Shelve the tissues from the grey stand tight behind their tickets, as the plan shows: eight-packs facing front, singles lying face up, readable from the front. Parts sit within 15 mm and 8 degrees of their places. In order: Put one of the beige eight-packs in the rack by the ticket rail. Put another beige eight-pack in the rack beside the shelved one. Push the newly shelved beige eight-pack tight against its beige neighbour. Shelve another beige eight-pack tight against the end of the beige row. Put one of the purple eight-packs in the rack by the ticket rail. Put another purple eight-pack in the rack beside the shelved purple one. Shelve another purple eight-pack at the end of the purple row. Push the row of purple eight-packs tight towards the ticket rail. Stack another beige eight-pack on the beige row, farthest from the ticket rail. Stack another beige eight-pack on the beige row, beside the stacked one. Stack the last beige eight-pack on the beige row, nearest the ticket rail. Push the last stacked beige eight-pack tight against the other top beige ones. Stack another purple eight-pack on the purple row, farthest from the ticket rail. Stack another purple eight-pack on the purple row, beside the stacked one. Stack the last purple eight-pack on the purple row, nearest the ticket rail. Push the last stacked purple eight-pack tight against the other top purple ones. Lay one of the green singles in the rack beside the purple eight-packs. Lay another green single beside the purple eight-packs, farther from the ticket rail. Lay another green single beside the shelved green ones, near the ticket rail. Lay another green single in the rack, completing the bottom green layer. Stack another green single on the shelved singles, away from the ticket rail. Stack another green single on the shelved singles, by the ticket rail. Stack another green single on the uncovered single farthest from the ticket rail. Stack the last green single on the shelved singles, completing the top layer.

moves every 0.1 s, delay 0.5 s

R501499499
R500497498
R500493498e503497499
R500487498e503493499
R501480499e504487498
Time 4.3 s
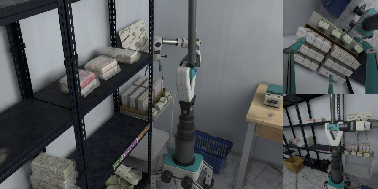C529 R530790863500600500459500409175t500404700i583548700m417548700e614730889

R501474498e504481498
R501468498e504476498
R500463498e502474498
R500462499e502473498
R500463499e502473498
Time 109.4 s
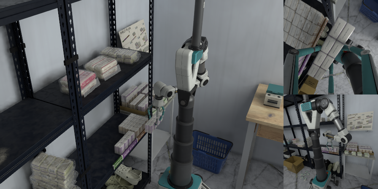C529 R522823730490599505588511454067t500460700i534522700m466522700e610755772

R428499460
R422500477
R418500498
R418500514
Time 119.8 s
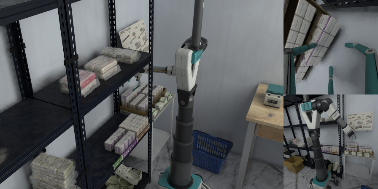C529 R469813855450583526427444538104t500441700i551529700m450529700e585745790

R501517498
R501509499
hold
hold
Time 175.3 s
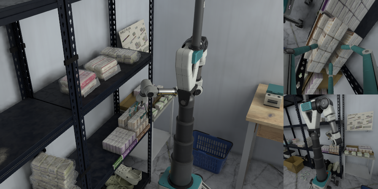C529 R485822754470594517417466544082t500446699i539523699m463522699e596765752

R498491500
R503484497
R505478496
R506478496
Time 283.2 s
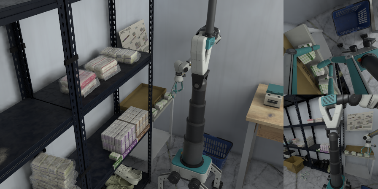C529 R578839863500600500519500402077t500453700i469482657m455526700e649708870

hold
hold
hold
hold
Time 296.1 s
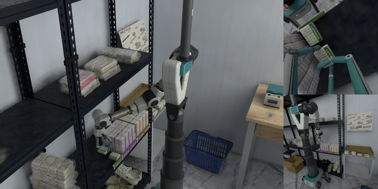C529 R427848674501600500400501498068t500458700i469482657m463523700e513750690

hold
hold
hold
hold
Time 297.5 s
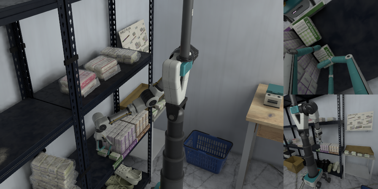C529 R426854676500600500400500498069t500457700i469482657m462523699e511748688

Rm503498500
hold
hold
R500487499
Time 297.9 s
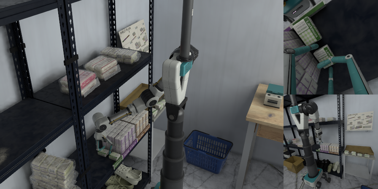C529 R427854676500600500400500498085t500447699i469482657m449530699e511748689

R498477500501500501500
R490474504502500503500
R481479509503500506500
R467485515505500509500
R457489519507499512500
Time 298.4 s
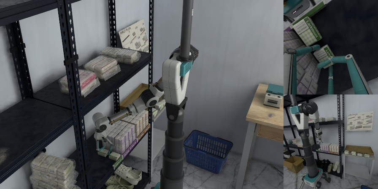C529 R427854676500600500400500498077t500453699i469482657m455526699e511748689

R454492520507499513500
R458496518507499512500
R472506513505500509500
R485514506503500506500
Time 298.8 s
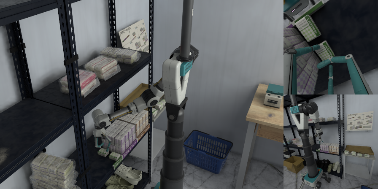C529 R423848678496600502400496498077t500453699i469482657m455526699e512749691

R500516500
R510512494
R518507490
R522503488e523519511
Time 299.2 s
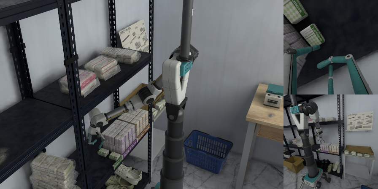C529 R409846685484598509401484496077t500453699i469482657m455526699e506745690

R518500491
R511498494
R504490497
R500481499
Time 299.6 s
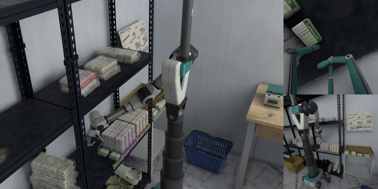C529 R407850685481598511402481496077t500453699i469482657m455526699e504743687

R498475500
R498475501
R499481501
hold
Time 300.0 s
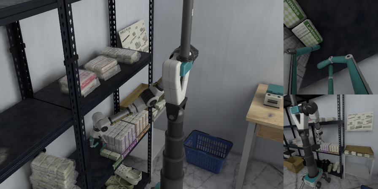C529 R412851682480597511402481496076t500453699i469482657m455526699e511748690

hold
hold
hold
R516498490500498499500
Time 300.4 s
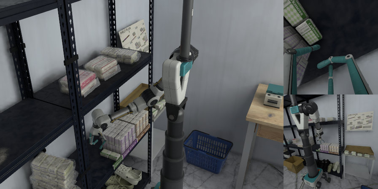C529 R412845683480597511402481496076t500453699i469482657m455526699e512749693

R533498482500496498500
R553498472500493497500
R565497466500491496500
R572496462500490495500e551525506
R575496460499489493500e550521505
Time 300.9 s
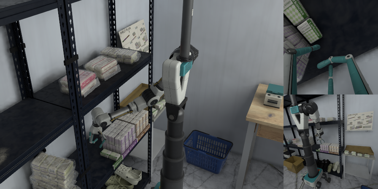C529 R412842683480597511402481496076t500453699i469482657m455526699e513749694

R576496460499488493500e548518504
R577497460499487492500e547515502
R577497461498486492500e546513502
R577497464498486493500e545511504
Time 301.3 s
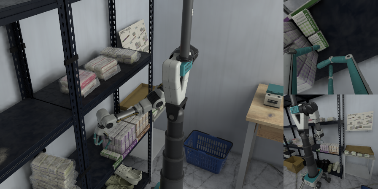C529 R425842676482598509402483490076t500453699i469482657m455526699e524756695

R575497477498486493500
R571497493498486494500
R564498518498486494500
R557499540498486494500
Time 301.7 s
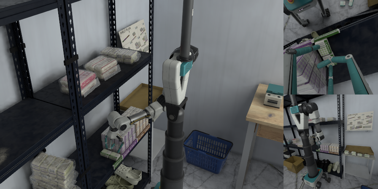C529 R448841664487599507403489478076t500453699i469482657m455526699e540763696

R549499558499485495500
R544499568499484496500
R541499573499483497500
R541499575499483498500
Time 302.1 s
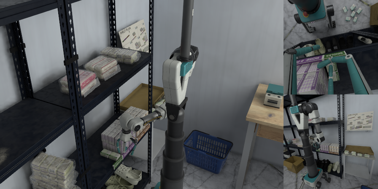C529 R469840655493600503406494466076t500453699i469482657m455526699e554766699

R541499576500483498500
R541498576500483499500
R540498576500483500500e538453565
R540498576500483500500
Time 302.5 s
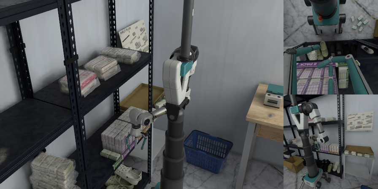C529 R489840670498600501414499449076t500453699i469482657m455526699e568764715

R540498577500483500500
R540498577500483500500
R541498576500483500500
R541498576500484500500
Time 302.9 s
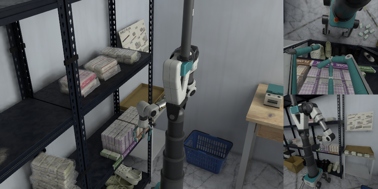C529 R500840690500600500423500436076t500453699i469482657m455526699e581754735

R541498576501484500500
R541498576501485500500
R540498576501485500500
R540498577500485500500
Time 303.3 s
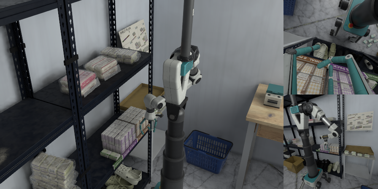C529 R515840717500600500438500422076t500453699i469482657m455526699e593738753

R540498577500486500500
R541498577500487500500
R541498577500487500500
R541498577501488500500
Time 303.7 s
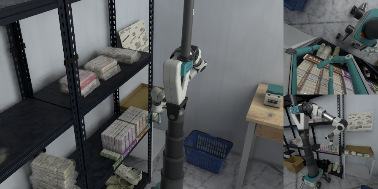C529 R527840741500600500453500412076t500453699i469482657m455526699e601720765

R540497577501489500500
R540497577501490500500
R537497577
R532497577500495500500
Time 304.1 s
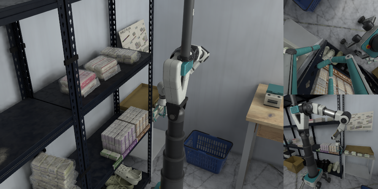C529 R540841765500600500467500406076t500453699i469482657m455526699e606704771

R516496573
R496495567
R471494558
R453493549
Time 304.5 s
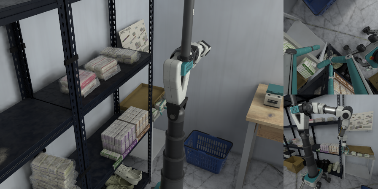C529 R553841789500600500479500402076t500453699i469482657m455526699e607694774

R447493538
R452494527
R467495516
hold
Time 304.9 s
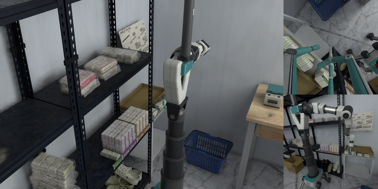C529 R560840813500600499483499401076t500453699i469482657m455526699e605695775

hold
hold
hold
R500498499
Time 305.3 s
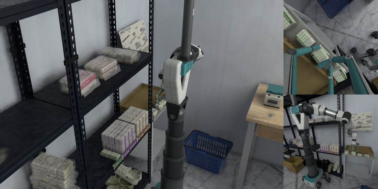C529 R546839827500600499483499401076t500453699i469482657m455526699e594706775

Rt500493500m498501500
hold
hold
hold
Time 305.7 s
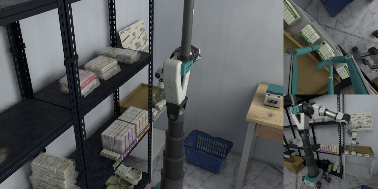C529 R541838829500600499483499401076t500453699i469482657m455526699e591708775

hold
hold
hold
hold
hold
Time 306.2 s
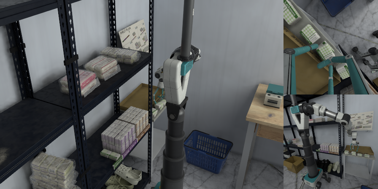C529 R541838830500600500483500401082t500447699i469482657m454527699e591709775

hold
hold
hold
R500497498
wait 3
R499506498501500500500
R498515498
R498522498
R498523498
R499517498
hold
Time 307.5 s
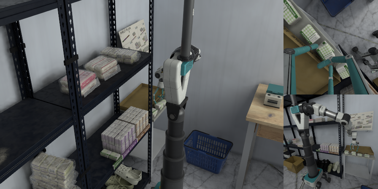C529 R541838830500600500483500401082t500446699i469482657m454527699e591708775

hold
hold
hold
hold
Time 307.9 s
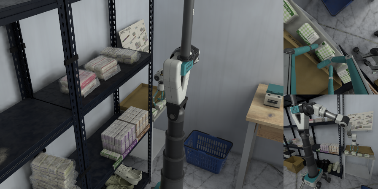C529 R541845830500600500483500401082t500446699i469482657m454527699e588713773

Rt500513500m512493500
hold
hold
Rt500506500m506495500
Rt500510500m509492500
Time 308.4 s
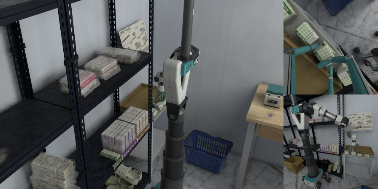C529 R541847830500600500483500401082t500446699i469482657m454527699e586715772

Rt500512499m511488499
Rt500514499m514485498
Rt500515498m516480496
Rt500515497m516478496
hold
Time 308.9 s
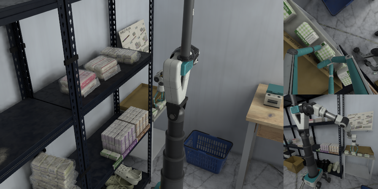C529 R540847830500600500483500401069t500458700i469482657m462524700e586715772

hold
R501490499
R500483499
R500483499
R500488499
hold
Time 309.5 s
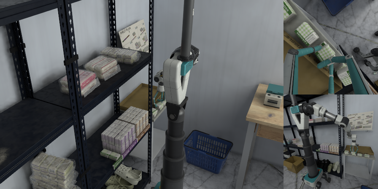C529 R541847830500600500483500401068t500459700i469482657m463524700e586715773

hold
hold
hold
R516498488
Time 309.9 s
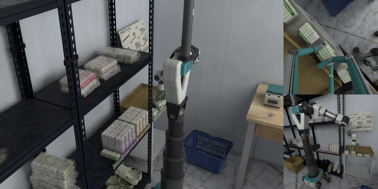C529 R541843830500600500483500401068t500459700i469482657m462524700e588713773

R532498476
R546497458e540466503
R549497442500498500500
R538497427500486500500
R523498417499471500500
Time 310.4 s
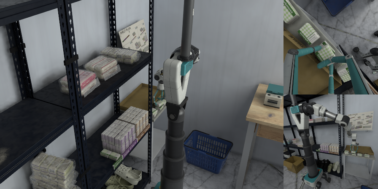C529 R540842830500600500483500401068t500459700i469482657m462524700e588712774

R502498415499457500500
R487498418499448500500
R476499424499444500500
R471499429499442500500
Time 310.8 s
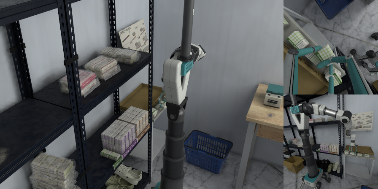C529 R553842818500600501485501401068t500459700i469482657m462524700e599703774

R468499432499441500500
R467498434499440500500
R466498432499440500500
R464498430499441500500
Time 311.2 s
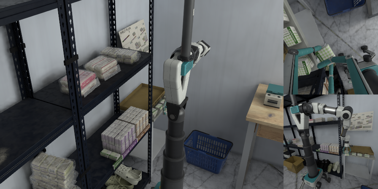C529 R554842793501600501529501404068t500459700i469482657m462524700e606695774

R462499425499446501500
R460499423500453501500
R459499420500467500500
R458498419
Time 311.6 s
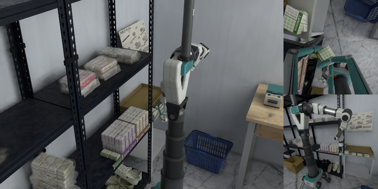C529 R544842772500600501580500440068t500459700i469482657m462524700e605700773

R459498419500492500500
R459498419
R459499419
R458499419
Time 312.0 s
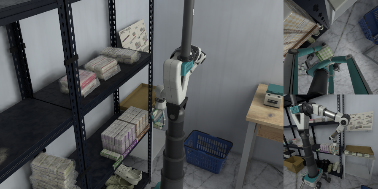C529 R532842749500600500600500493068t500459700i469482657m462524700e600710771

R458498419
R459498419
R459498419
R459499418
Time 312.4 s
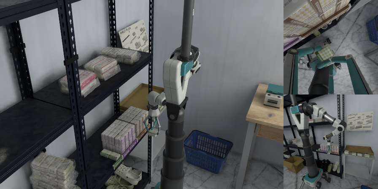C529 R519842724500600500600500504068t500459700i469482657m462524700e590726765

R458499419
R457499419e450531441
R453498422e449526439
R448498427
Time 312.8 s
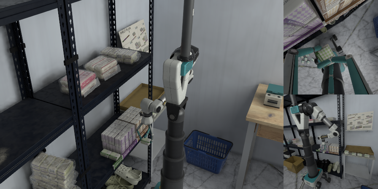C529 R507842703500600500600500504068t500459700i469482657m462524700e577742753

R438499439
R429500452
R420500473
R417500492
